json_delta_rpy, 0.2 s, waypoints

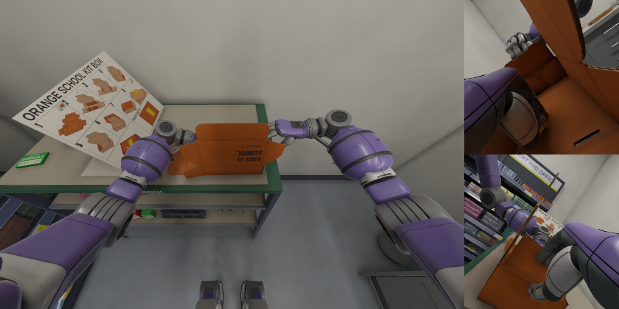R 476 -114 981, 0 63 -77, 1 77 63, 39, tips 15 19 124, 21 73 125, 4 74 125, -12 75 122. L 493 37 899, 2 -51 -86, -2 86 -51, 0, tips 22 -44 81, 17 -50 125, 6 -44 75, -10 -40 66. Base. Head 0 52. Camera 122 0 1384, 62 0 -79, 0 -100 0

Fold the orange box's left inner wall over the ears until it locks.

{"right": {"position": {"x": 6.0, "y": 17.2, "z": -10.6}, "rotation": {"roll": -3.5, "pitch": 0.0, "yaw": 0.0}, "grip": 0.42, "thumb": {"thumb_x": 0.1, "thumb_y": -0.1, "thumb_z": 0.0}, "index": {"index_x": 0.0, "index_y": 1.5, "index_z": 0.2}, "middle": {"middle_x": 0.0, "middle_y": -0.6, "middle_z": 0.1}, "ring": {"ring_x": 0.0, "ring_y": -0.1, "ring_z": 0.0}}, "left": {"position": {"x": -1.9, "y": -0.2, "z": -7.0}, "rotation": {"roll": 0.6, "pitch": 0.4, "yaw": -0.1}, "thumb": {"thumb_x": 0.0, "thumb_y": -0.1, "thumb_z": 0.1}, "index": {"index_x": -0.9, "index_y": -2.2, "index_z": 0.1}, "middle": {"middle_x": 0.0, "middle_y": 0.0, "middle_z": -0.1}, "ring": {"ring_x": 0.0, "ring_y": 0.0, "ring_z": -0.1}}, "base": {"forward": 0.1, "left": 0.1, "turn_left": 0.0}, "head": {"pan": 0.2, "tilt": -0.1}}
